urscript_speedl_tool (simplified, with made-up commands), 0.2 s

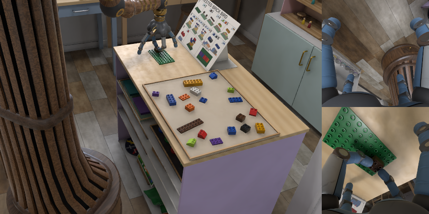R 34 979 1766, 0 100 0, -44 0 90, 24, tips 0 -21 163, 116 0 176, 0 23 163, -116 0 176. L -676 1146 1788, 0 100 0, 86 0 51, 195, tips 0 110 179, 110 0 179, 0 -110 179, -110 0 179. Base. Camera 1787, 3 62 78, 100 -5 0

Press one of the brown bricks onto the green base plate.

right: speedl(in_tool([0.005, 0.003, 0.023, 0.00, 0.00, 0.00]), a=5)
right: rq_move(242)
right: set_thumb([0.000, 0.000, 0.000])
right: set_index([0.000, 0.000, 0.000])
right: set_middle([0.000, 0.000, 0.000])
right: set_ring([0.000, 0.000, 0.000])
left: speedl(in_tool([0.000, 0.000, 0.000, 0.00, 0.00, 0.00]), a=5)
left: rq_move(0)
left: set_thumb([0.000, 0.000, 0.000])
left: set_index([0.000, 0.000, 0.000])
left: set_middle([0.000, 0.000, 0.000])
left: set_ring([0.000, 0.000, 0.000])
set_base([0.000, 0.000, 0.00])
